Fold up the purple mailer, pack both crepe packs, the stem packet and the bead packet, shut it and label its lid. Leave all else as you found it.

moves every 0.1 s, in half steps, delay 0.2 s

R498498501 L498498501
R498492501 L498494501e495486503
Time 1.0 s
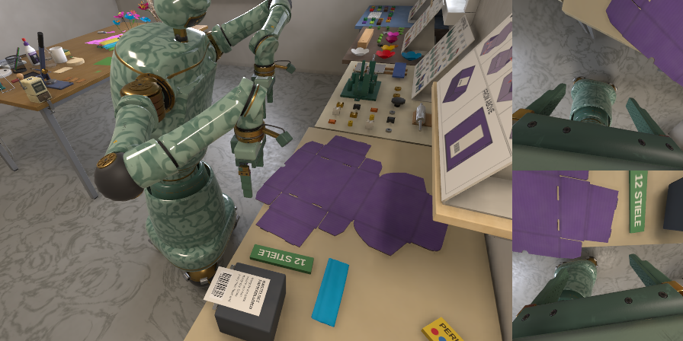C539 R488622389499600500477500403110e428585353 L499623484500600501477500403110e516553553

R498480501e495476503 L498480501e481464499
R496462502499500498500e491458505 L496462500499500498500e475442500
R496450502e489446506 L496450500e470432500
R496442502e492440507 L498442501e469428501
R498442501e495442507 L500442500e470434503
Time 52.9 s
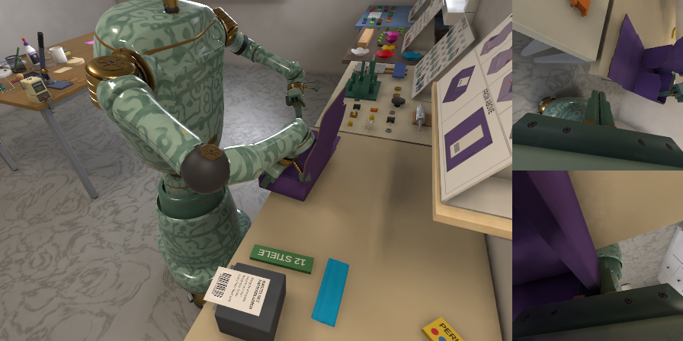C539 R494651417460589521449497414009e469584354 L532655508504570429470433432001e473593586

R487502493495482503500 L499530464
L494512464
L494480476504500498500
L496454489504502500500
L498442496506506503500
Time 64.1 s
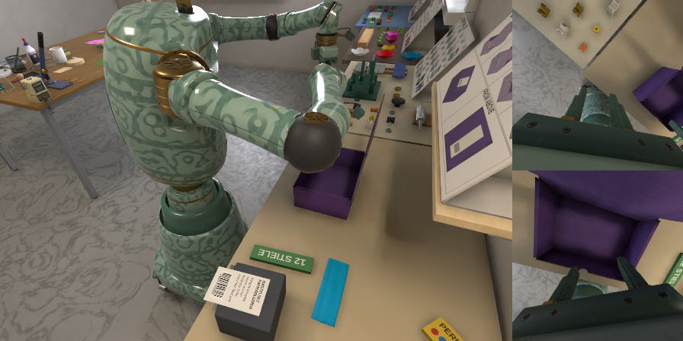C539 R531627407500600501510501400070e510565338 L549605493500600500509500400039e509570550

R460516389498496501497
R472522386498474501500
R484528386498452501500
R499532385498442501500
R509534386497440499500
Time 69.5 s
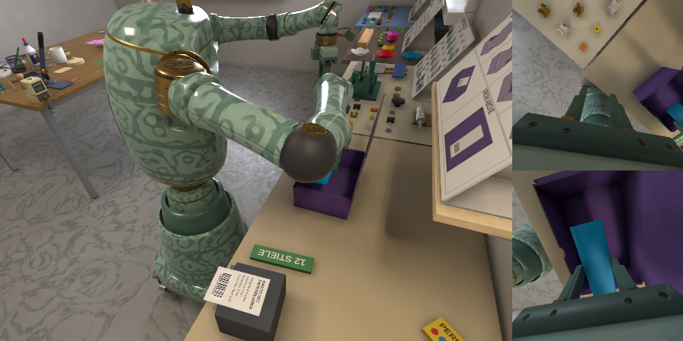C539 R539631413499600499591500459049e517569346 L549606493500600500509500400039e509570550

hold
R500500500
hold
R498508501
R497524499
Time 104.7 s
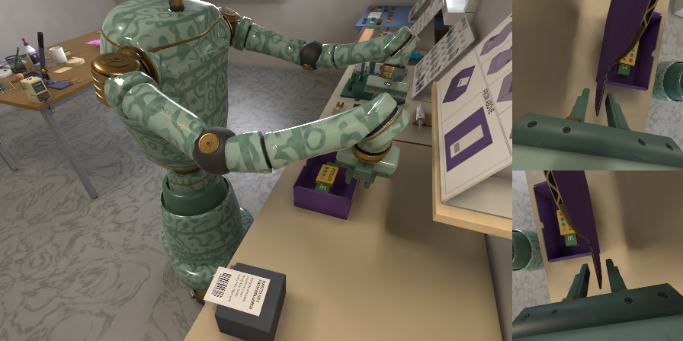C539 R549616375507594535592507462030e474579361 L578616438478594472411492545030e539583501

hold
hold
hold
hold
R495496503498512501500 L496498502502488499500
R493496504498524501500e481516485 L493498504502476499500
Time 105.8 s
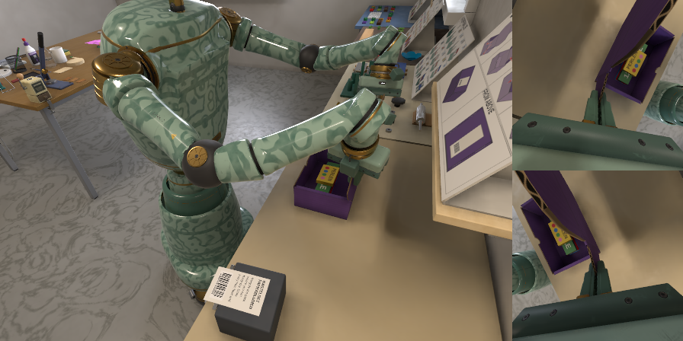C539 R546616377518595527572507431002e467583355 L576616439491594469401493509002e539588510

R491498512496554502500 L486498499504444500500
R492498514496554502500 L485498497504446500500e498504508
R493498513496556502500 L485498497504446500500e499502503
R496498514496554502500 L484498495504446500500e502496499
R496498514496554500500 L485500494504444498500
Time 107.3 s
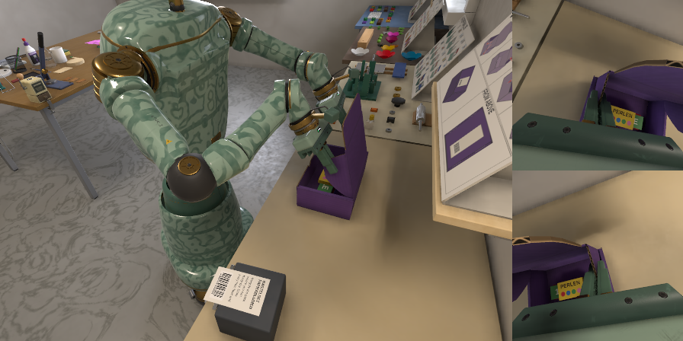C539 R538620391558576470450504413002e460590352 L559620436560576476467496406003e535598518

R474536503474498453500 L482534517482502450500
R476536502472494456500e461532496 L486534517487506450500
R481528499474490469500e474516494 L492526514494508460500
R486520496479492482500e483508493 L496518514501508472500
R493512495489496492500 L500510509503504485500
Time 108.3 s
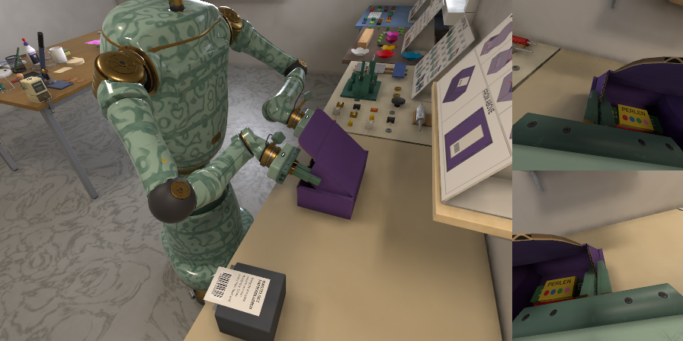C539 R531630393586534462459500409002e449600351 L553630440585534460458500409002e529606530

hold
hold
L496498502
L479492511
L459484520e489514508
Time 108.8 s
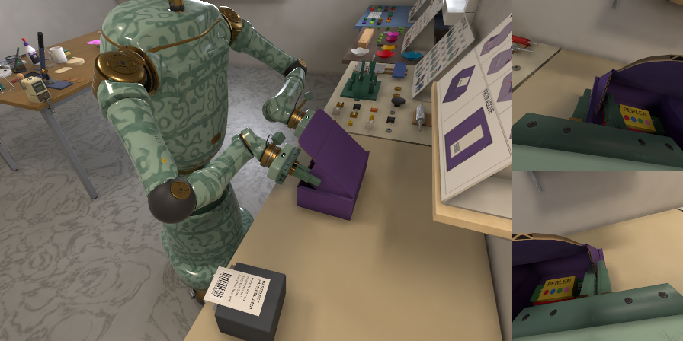C539 R531630392585534461458500409002e449600351 L553630440585534461458500409025e529606531

L452480521e486516508
L460482522e484516509
L480482529500498500500e492502523
L501486540503500501500e503482539
L525484550510510501500e520444566
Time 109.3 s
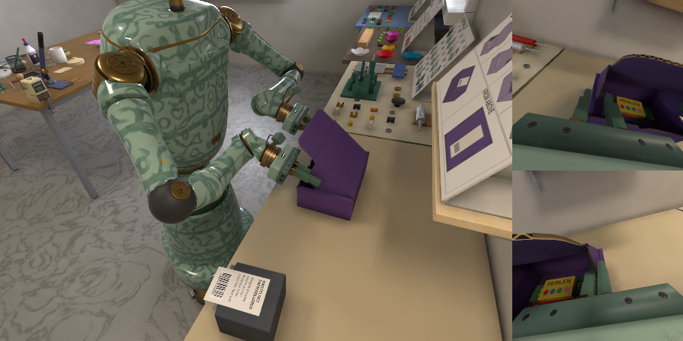C539 R531630392585534461458500409002e449600351 L544625448585534461459500409025e526609534

L542482552517522502500e530410584
L558482528527534504500
L568484495535542506500
L572486472538544507500
L568490461538546507497
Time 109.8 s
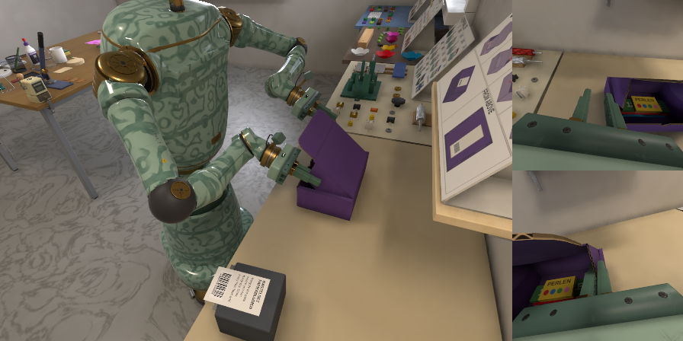C539 R531630392585534461458499409002e449600351 L556621455574546450438515423025e533586552

L555498447539548509500e533426464
L541504432539548509500
L521510425540546506490
L504518420540548506484
L494522421538548507500
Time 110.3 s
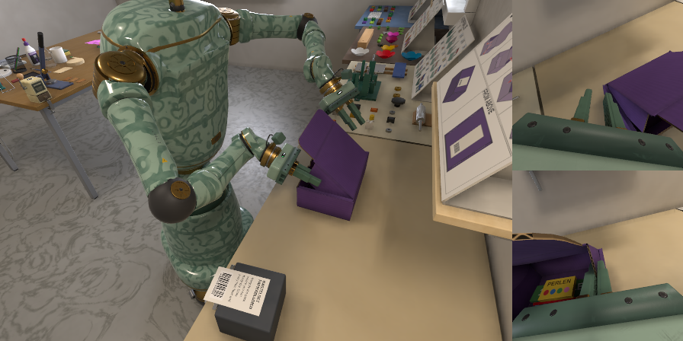C539 R531630392585534461458499409002e449600351 L570622440547569445412531465012e541568541

L492522422538546507495
L492522422540546506500
L491524421540546506500
L493532415539544504500
L492532418536542503500
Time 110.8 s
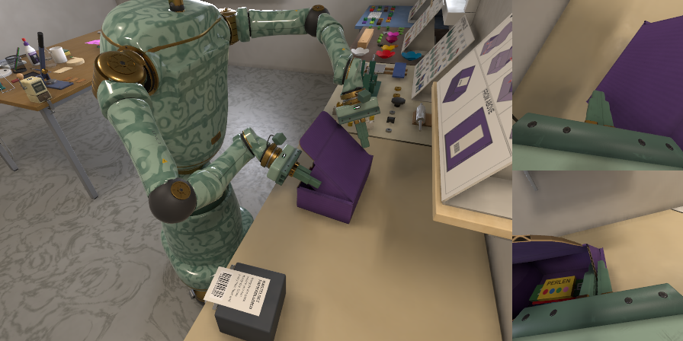C539 R531630392585534459457499410002e449601352 L569628419519589459406528518000e544560510

L488530424523528504500
R498498501501500497523 L487536434510510501500
L489544463
R496498502 L488544491
R478490510500500500500 L488530507499500498500
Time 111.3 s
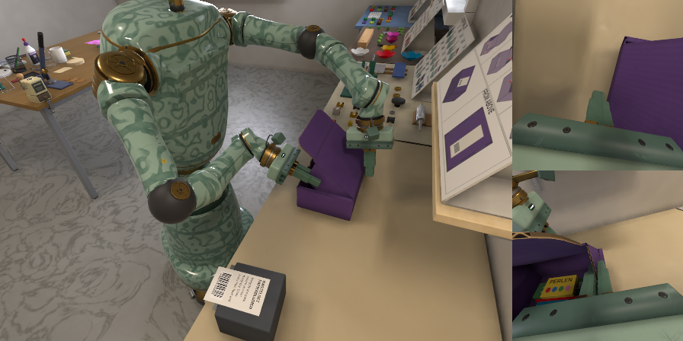C539 R531630392586534461458500409025e449600351 L567637400509596473412520542000e535569481

R458482518 L489518508
R451480522 L494508506
R457482517e485514501
R464484497e480498488
R471488475503500501500e471480472 L499502503
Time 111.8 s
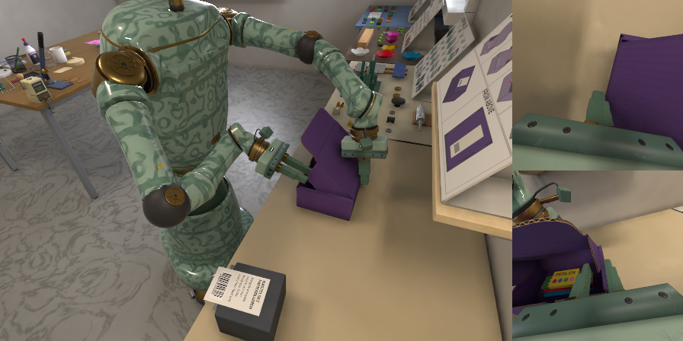C539 R521626396586534461459500409025e445604351 L565641401509596473412520542000e535570482

R480492472521496505500
R489494479540492510500
R490494482552490515500
R489494481559488516500
R489492481561488517500
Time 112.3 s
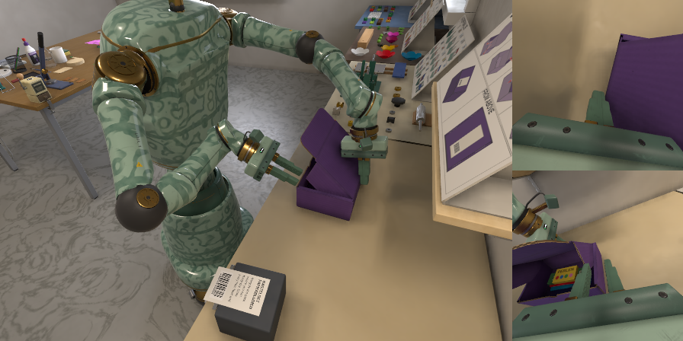C539 R516624390584549476462521410025e434593341 L565641401509596473412520542000e535570482

R490490482560488518506
R494486485559486516500e437432475
R497482490559486516508e448440483
R498480496561488517500e463452491
R501478502561488517508
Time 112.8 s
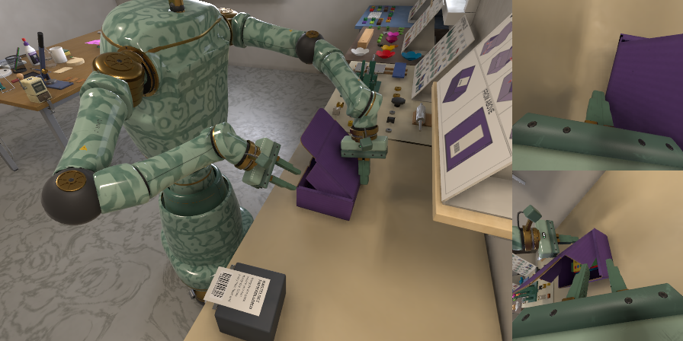C539 R514621386574564522464564432039e417575332 L565641401509596473412520542000e535570482

R506480506555488513500
R508480507551490513500
R507484508551490513507e504518503
R504482511553490514500e506540506
R503482514558488514500
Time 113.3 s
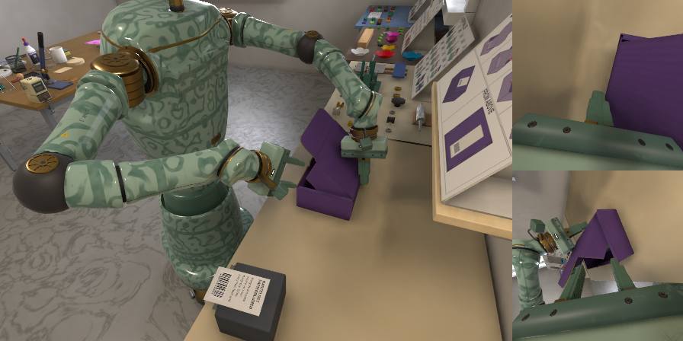C539 R516616387562553558458585468054e415570332 L565641401509596473412520542000e535570482

R506480515560488515500
R509478516560488515500e523562517
R506478515560488515500e523580526
R506478515560488515503e520602541
R507476517559488516500e523618558
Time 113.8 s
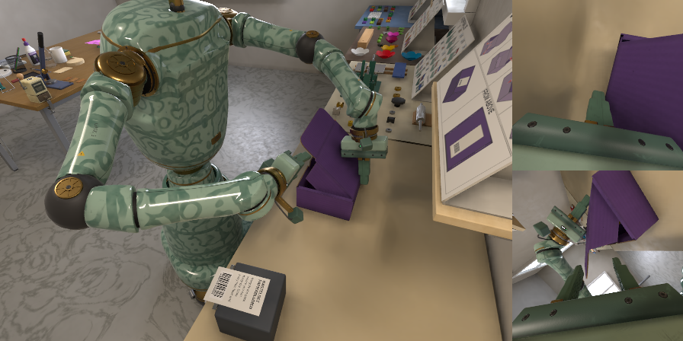C539 R517611390550524583448585506054e419586335 L565641401509596473412520542000e535570482

R512482526546490514496e525608564
R520492546522496506500e528578555
R526496556505500502500e528552544
R522496549e524536535
R514500534500500500460e516524525
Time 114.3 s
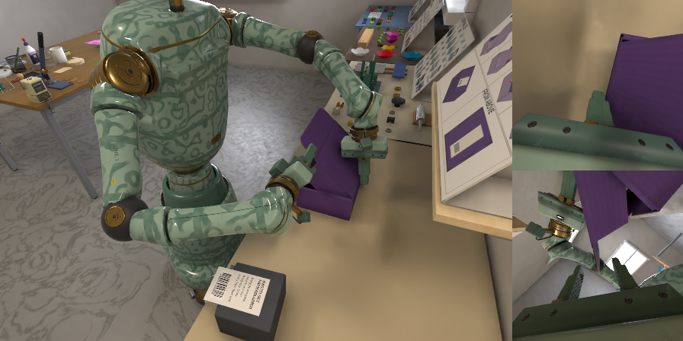C539 R522607400543500590440574529052e426610350 L565641401509596473412520542000e535570482

R506500515500500500460e507510512
R502498504500500500477
hold
hold
hold
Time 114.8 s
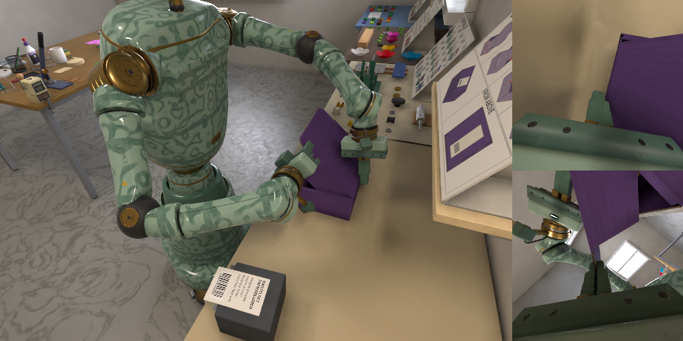C539 R524607403543500590439574529002e428613353 L564641401509596473412520542000e535570482

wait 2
R496502502494500489500
R495506503489500476500
R493510504483500464500
R491514505477500453500
R493516504474500448500
R495518503473500446500 L500500500
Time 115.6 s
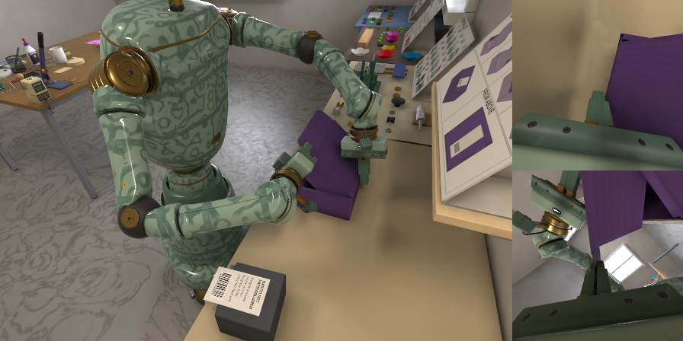C539 R523609404543500590456587521002e427616356 L564641401509596473412520542000e535570482

R496518502473500446500
R496518502473502446500
R498518501474502448500
R503516501474500448500
R504516500473500446500
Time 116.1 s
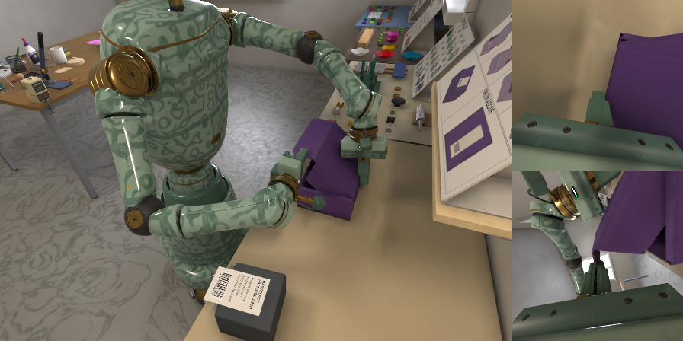C539 R521614404543500590508600496002e427622363 L565641401509596473412521542000e535571482

R504516500473500446500
R504516500474502448500
R506516499473502446500
R510514497473500446500
R510512497474500448500
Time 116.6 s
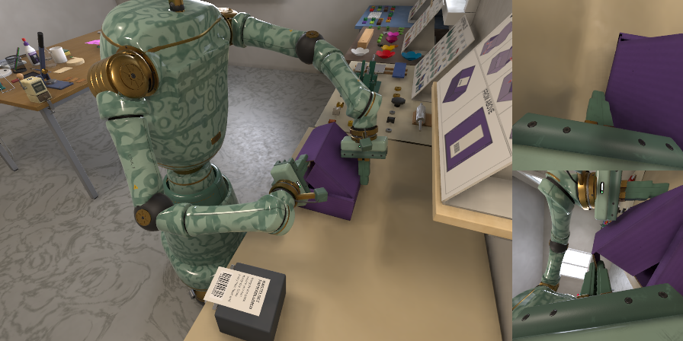C539 R522618404543500590550583476002e429626370 L565641401509596473412521542000e535571482

R508508498480502459500
R505506497486502474500
R500500500498500496500
R495496503508500519500
R491492505518502538500e485500490
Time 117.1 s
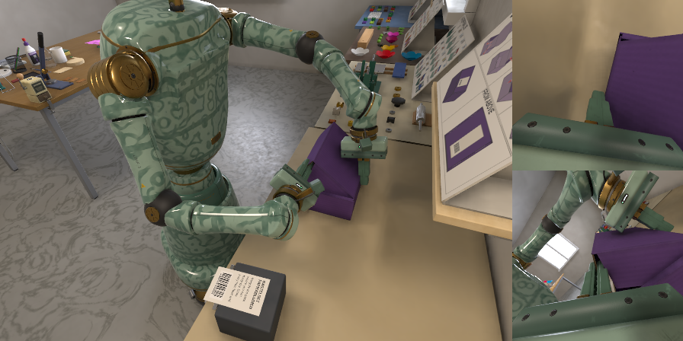C539 R525621403543500590575555464002e432627374 L565641401509596473412521542000e535571482

R489488506522500549500e484496484
R489486504525500555500
R490484503525500555500
R493486504521500543500
R495490503514498529538
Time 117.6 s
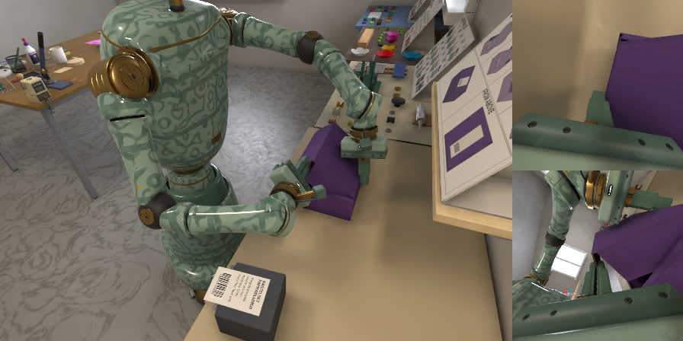C539 R522618404544500590541589480002e428626369 L565641401509596473412521542000e535571482

R496494502507498517500
hold
hold
R498498496
R489498481
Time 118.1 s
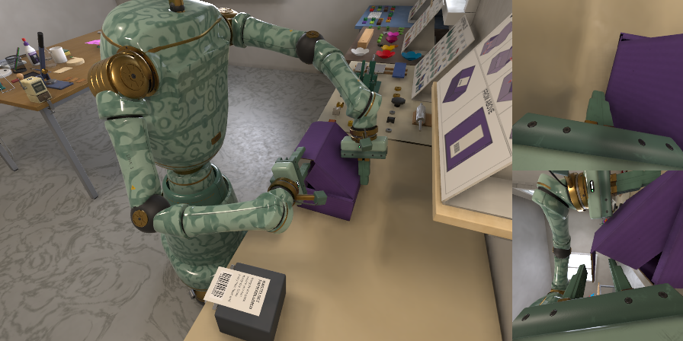C539 R522617404543500590528595487040e427624366 L565641401509596473412521542000e535571482

R480500463
R476500456
R477494458500502500494
R477474474497508499500
R475456495495518498461
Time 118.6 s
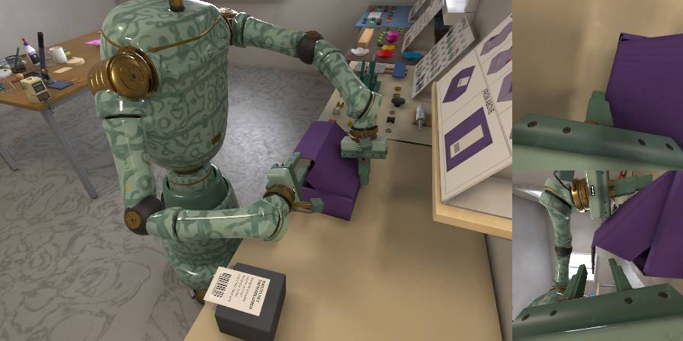C539 R518617396543500590528595486040e423622362 L565641401509596473412521542000e535571482

R483448518487536498500e433510511
R496452534483550498500
R514470547484552495500
R529488557483550493500e480538563
R536500562485548494500e506556599
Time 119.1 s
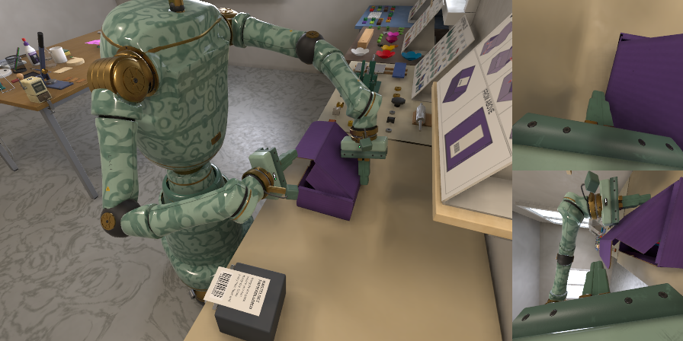C539 R514606399568508573522592469000e408624365 L565641401509596473412520542000e535571482

R539506568486544496500e522562632
R532510560490530499500
R523512547
R513512527
R506506511500500500500
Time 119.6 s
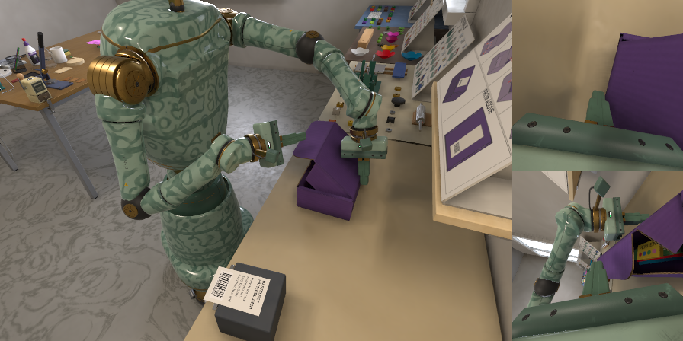C539 R523606415590512543511587453000e412636391 L565641401509596473412520542000e535571482

hold
hold
R496508502
R496518502
R497530504
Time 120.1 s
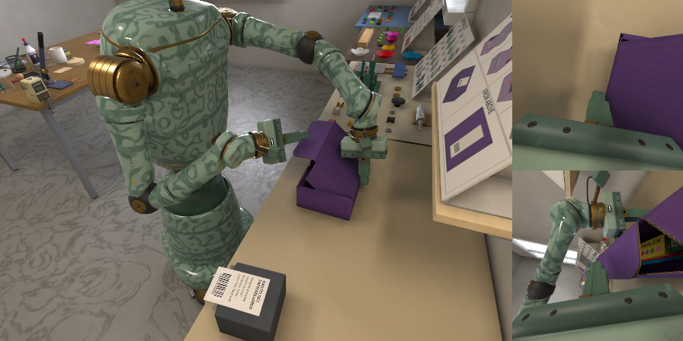C539 R525608418590512543511587452000e412636393 L565641401509596473412520542000e535571482

R499542503
R504546498
R511544494
R518540490
R523536488 L500500500499500498500
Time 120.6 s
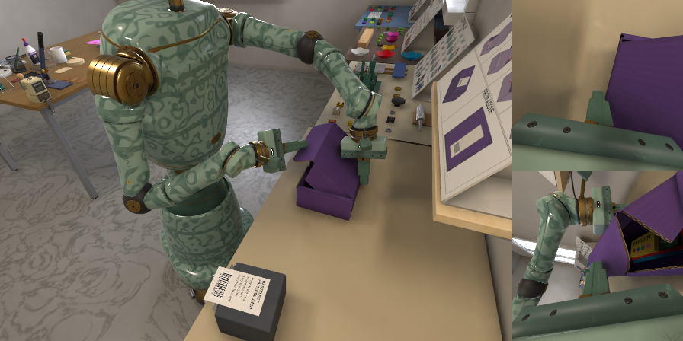C539 R525617418590511543511587453000e408636392 L564641401509596473412521542000e535571482

R525528487 L501498497495500491500
R523518488 L503498496493500483500
R512516493 L501496497492500481500e511482517
R500514500 L499496498491500484500
R493518504 L500496500490500482500
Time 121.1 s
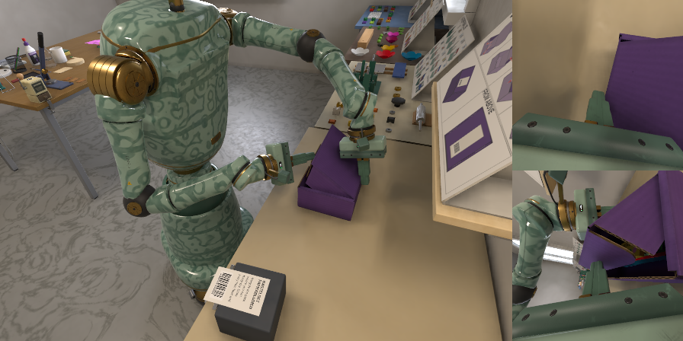C539 R530625415590511543512587453000e411635389 L565641401517594469414530541000e537569485

R491520505e486502512 L500496500490500478500
R491522505 L500496500489500476500
R493522504 L500496500488500477500
R495516503 L498498501489500481500
R496510502 L497500499492500486500
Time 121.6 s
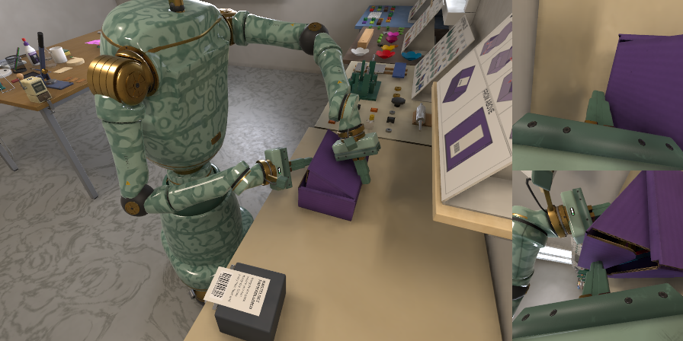C539 R528630416590512543511587453000e407635390 L566640401534585461422549538000e539566489

hold
L498502501496498497500
hold
hold
R479494495
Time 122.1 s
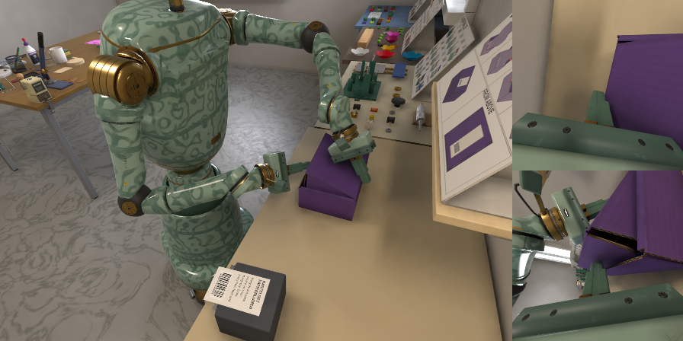C539 R527633416590512543511587452000e407635390 L566639400541581458426556536000e539566490

R455492488 L498502501498500496500
R430492468503502501500 L500502500496500493500
R417494447506504503500 L500502500494500489500e500502500
R419496426513508507500e411448446 L500500500490498482500
R427498412518510508500e419444448 L502498499488500477500
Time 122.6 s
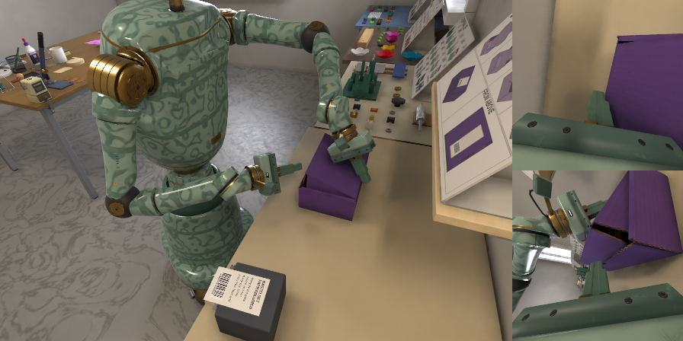C539 R516632411590512542509588454000e392630383 L566639400543579457427559535000e539565490

R432500409518510508500e429446461 L502498499487500475500
R435500406518512508510e434452483 L503498501487500473500
R434498404518512508507e440460503 L503496501486500471500
R432498405520510507504 L501496502486498474500
R432500405520510507500 L500496500489500481500
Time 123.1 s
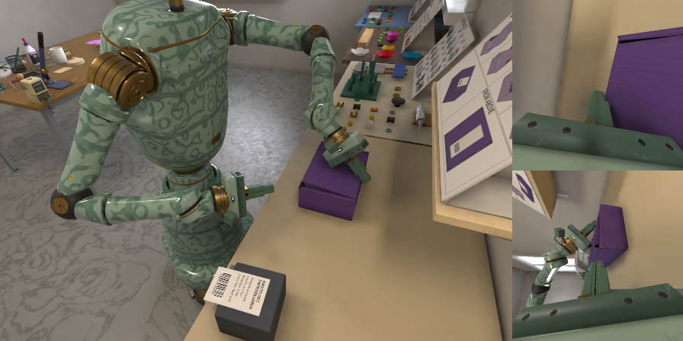C539 R496632387592514535498595468010e372616375 L566638400558564450442576529000e540571492

R434500404519512510511 L498496501492500486500
R435500406519512510500 L496480502496500493500
R431500403519512510505 L492466507503500505500
R432498405518512508500 L487452518512498523500
R431498403518512508500e489488504 L480450531524496539500e511412512
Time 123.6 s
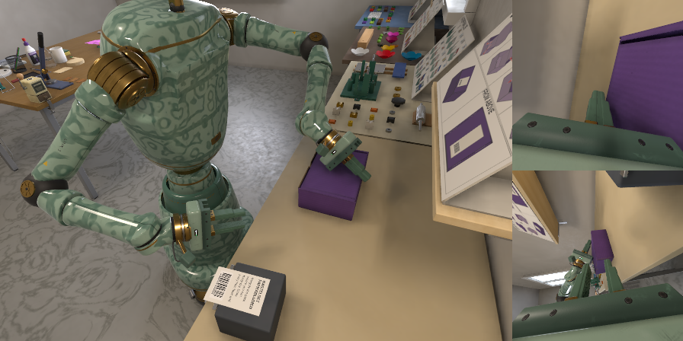C539 R476632359594518528485598487030e362607376 L565634401564555447450583525000e540571494

R432500405518512508500e500506509 L475468546530496547500
R432502405518510508500e508514507 L473486560531496549513
R434502404515508508500e519520497 L475496568531496549500
R445504411512506505500e527522487 L475498566529496550511
R484512445506504503500e531522486 L475500566530496552500
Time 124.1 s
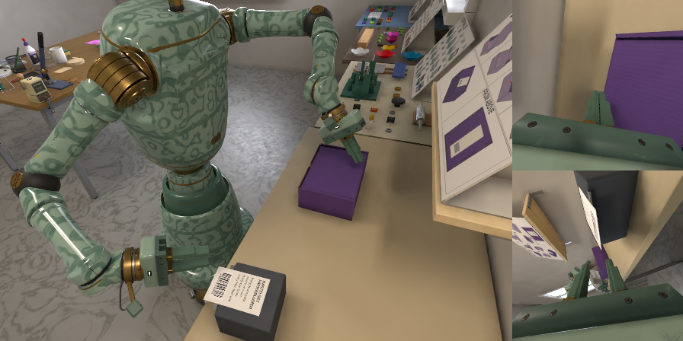C539 R460632336595521523477597503030e362607376 L560627412540584465424552538013e542553500

R523516479 L474500564530498547500
R525512496 L479500553524498539500
R509504500 L486500537518498529500
L491500521510500515500
hold
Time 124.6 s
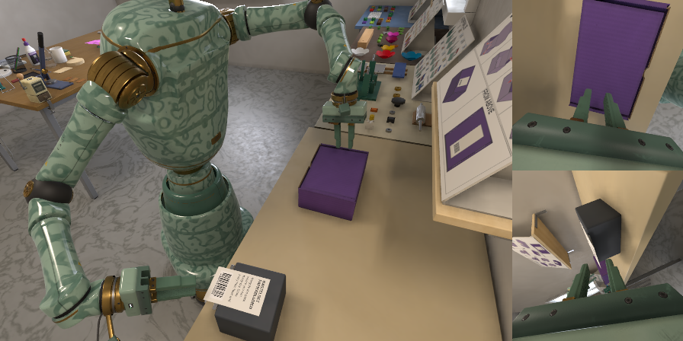C539 R459635326595522522476597508030e368611373 L554627428503599488410508543024e543552503

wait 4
L501500502
hold
hold
hold
R512500500
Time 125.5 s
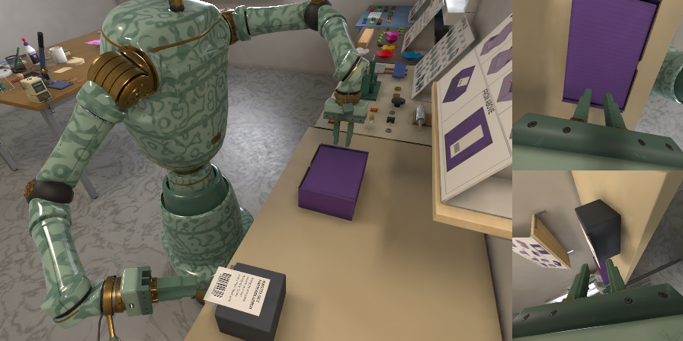C539 R459635326595522522475597508030e368611373 L553627430499600491410503543024e543552503

R526502502500500500497
R536502503
R538500507
R529498507 L500498500
R519498506
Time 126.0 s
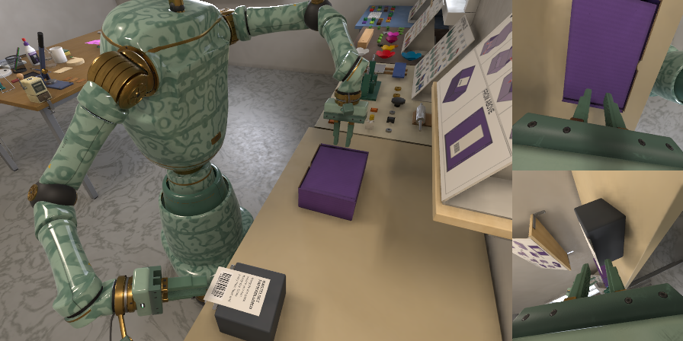C539 R466636326595522522475597508027e371613372 L554627430499600491410503543024e543552503

R508500502
R503500501
hold
R498498501500500500473
hold
hold
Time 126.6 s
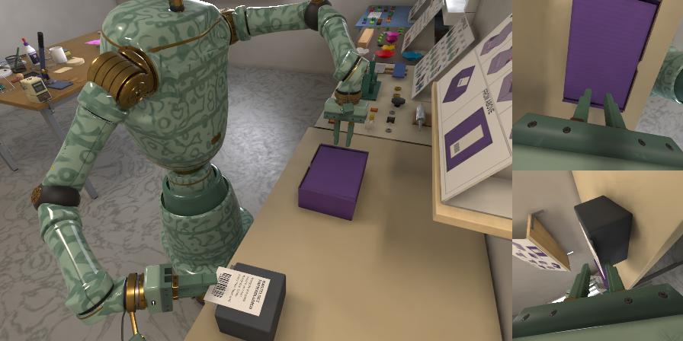C539 R468636327595522522475597508027e372613371 L554627430499600491410503543024e543552503

hold
L500500500
R498504501501500502500
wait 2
R496484502
R494460506
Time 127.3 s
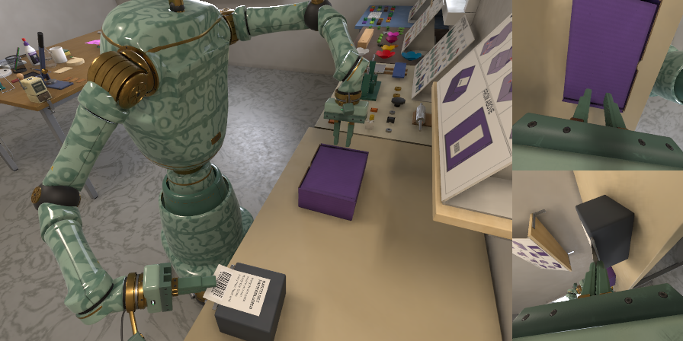C539 R468635327595522522476597508000e372613371 L554627430499600491410503543024e543552503

R504440520
R523434538
R546452555
R562476564500502500500
R570488571500504500500
